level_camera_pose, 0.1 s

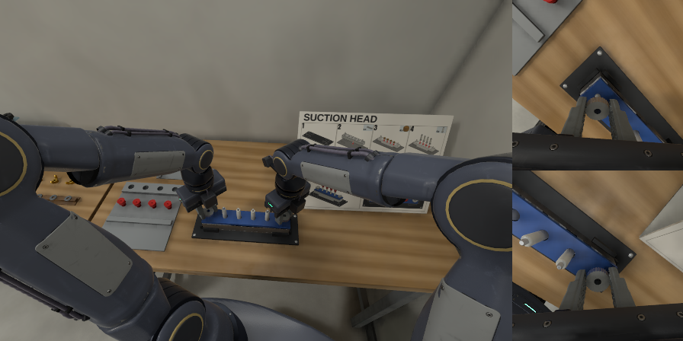R 78 564 340, 0 100 0, 79 0 62, 29. L -133 557 351, 0 100 1, 79 0 61, 28. Base. Camera 632, 0 74 67, 100 0 0
R519641335500600500579500562029 L467639338500600501579500561028 B500500500

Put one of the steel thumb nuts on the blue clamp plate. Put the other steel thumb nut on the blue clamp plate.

R519641335499600500579500562001 L466640337500600500579500561000
